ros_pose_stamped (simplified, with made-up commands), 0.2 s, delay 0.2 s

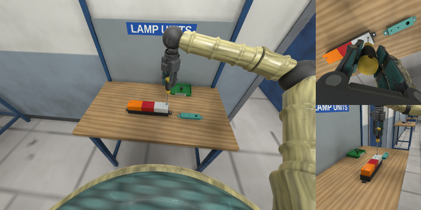R 673 3 254, 1 1 -100, -68 -74 -1, 32. Camera 128 8 656, 68 7 -73, 10 -99 0
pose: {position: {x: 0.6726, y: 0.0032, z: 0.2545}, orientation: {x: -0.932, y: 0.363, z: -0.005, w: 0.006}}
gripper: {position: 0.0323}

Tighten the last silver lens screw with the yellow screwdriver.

pose: {position: {x: 0.6717, y: 0.0040, z: 0.2492}, orientation: {x: -0.713, y: 0.701, z: -0.006, w: 0.001}}
gripper: {position: 0.0235}
